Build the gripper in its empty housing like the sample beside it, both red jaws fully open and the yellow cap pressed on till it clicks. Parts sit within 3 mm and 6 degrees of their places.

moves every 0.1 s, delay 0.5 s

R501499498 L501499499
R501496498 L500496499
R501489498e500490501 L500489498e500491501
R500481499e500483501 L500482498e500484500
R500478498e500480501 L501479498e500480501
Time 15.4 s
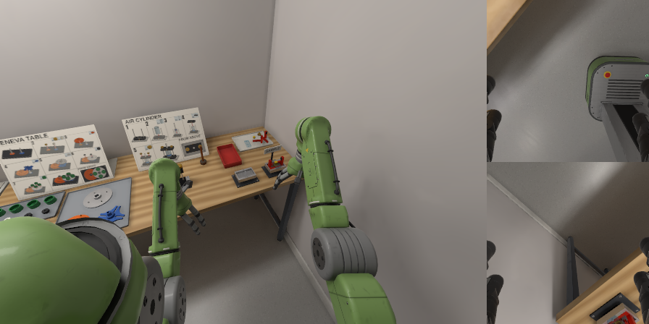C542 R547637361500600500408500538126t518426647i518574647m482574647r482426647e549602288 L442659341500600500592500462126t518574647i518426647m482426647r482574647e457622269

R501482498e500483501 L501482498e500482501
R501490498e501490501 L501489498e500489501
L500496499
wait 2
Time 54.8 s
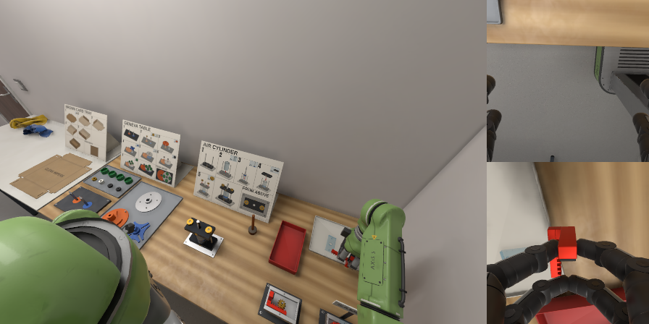C542 R586673315501600501443501418009t518488645i518513645m482505642r482495643e559628244 L409660298500600500592500462126t518574647i518426647m482426647r482574647e465626254

R449491469499494501500m500479487r500521487
R451498470499494501500t500521489i500470484m500479488
R457510473499495501500r500520488
R467524479499496501500m500480488
R480531487
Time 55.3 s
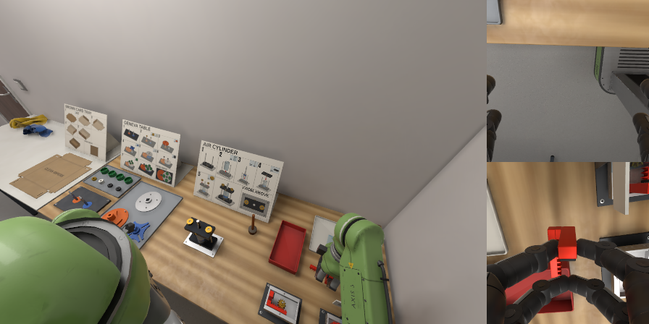C542 R560665299501600502452502412009t518488646i518513645m482505643r482495643e551628226 L409660299500600500592500462126t518574647i518426647m482426647r482574647e465626254

R491528494499499501500
R498518499
R500508500
hold
hold
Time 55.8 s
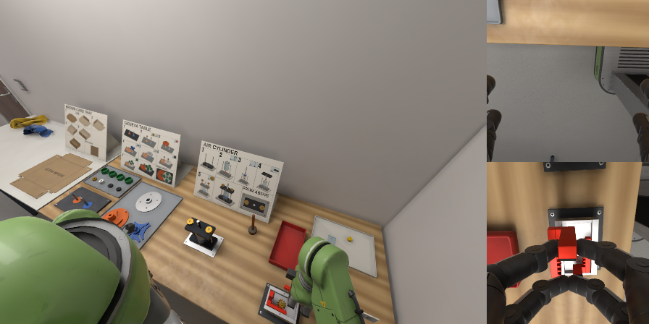C542 R538668285501600501460501408009t518488646i518513646m482505643r482495643e552630214 L409660299500600500592500462126t518574647i518426647m482426647r482574647e465626254

hold
R503504498503499505500
R504507497505499509500
R504507497504500507500
R502505499502500503500
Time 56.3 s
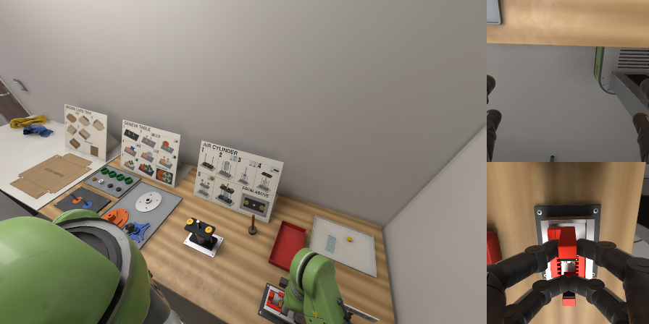C542 R536676284500600500461500408009t518488646i518513646m482505643r482495643e552636212 L409661299500600500592500462126t518574647i518426647m482426647r482574647e465626254

R501503500
R501502500
R501503500
R500505500500500499500
R498505500498500495500
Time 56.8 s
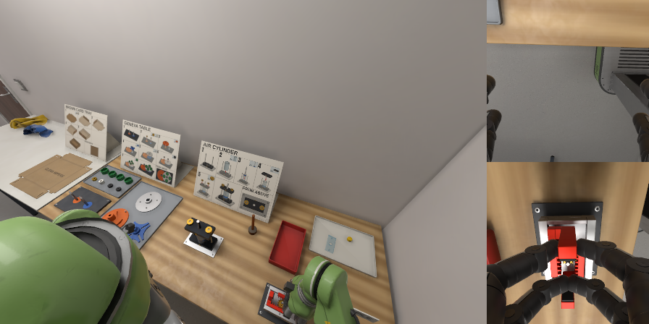C542 R537678283491599505461501408009t518488646i518513646m482505643r482495643e552639208 L409660299500600500592500462126t518574647i518426647m482426647r482574647e465626254

R496504501497500492500
R497502501498500494500
R499502500
hold
hold
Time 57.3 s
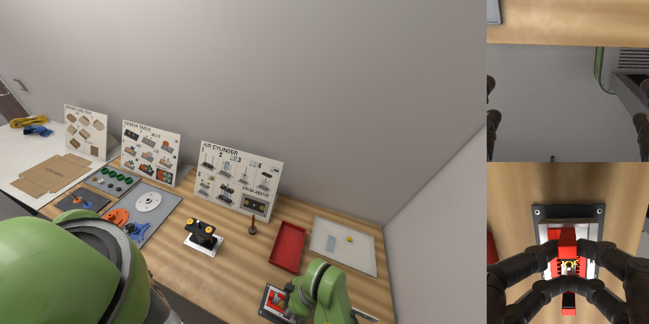C542 R537681283492600505462501408009t518488646i518513646m482505643r482495643e552640207 L409661299500600500592500462126t518574647i518426647m482426647r482574647e465626254

hold
hold
hold
hold
R501500500
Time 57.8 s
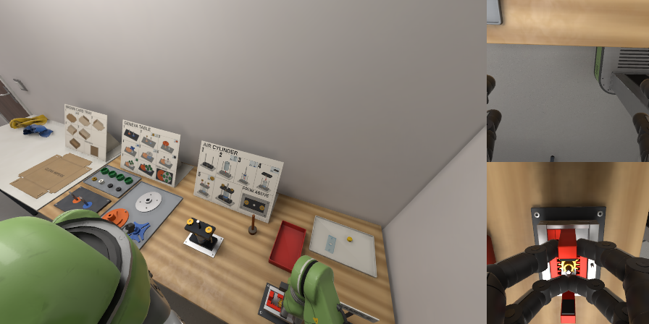C542 R536682284499600502462502408009t518488646i518513646m482505643r482495643e553640210 L409661299500600500592500462126t518574647i518426647m482426647r482574647e465626254

hold
hold
hold
Rt500511496i500484494m500489495r500511495
Rt500501500i500499500m500499500r500501500
Rt500499500i500501500m500501500r500499500
